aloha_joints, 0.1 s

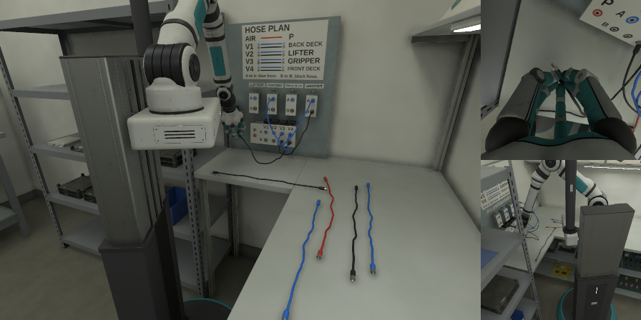R joints -77 42 112 85 -5 48, 216 568 162, 18 40 -90, 56 -79 -24, 11, tips 0 -13 147, 12 -4 147, 8 10 147, -8 10 147, -12 -4 147. Torso joints 895. Base. Camera 224 -713 530, 1 93 -37, 100 -2 -2
[-1.338, 0.739, 1.957, 1.487, -0.083, 0.839, 0.07, 0.000, -0.013, 0.147, 0.012, -0.004, 0.147, 0.008, 0.010, 0.147, -0.008, 0.010, 0.147, -0.012, -0.004, 0.147, 0.895, 0.000, 0.000, 0.000]

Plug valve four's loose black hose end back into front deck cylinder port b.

[-1.361, 0.722, 1.959, 1.550, -0.178, 0.804, 0.00, 0.000, -0.013, 0.146, 0.012, -0.004, 0.147, -0.001, 0.008, 0.143, 0.002, 0.008, 0.143, -0.012, -0.004, 0.147, 0.895, 0.000, 0.000, 0.000]
